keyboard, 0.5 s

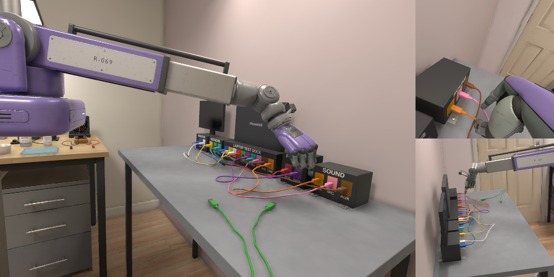R 280 161 599, 26 94 20, 44 6 -89, 5, tips 14 30 122, 16 66 123, 6 35 83, -8 30 72, -18 31 63. Base. Camera 248, 1 14 99, 100 -5 0

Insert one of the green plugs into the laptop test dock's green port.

> a86 f11 s68 k3 q14 j3 middle 0 0 1 ring 0 2 3 little 0 1 6
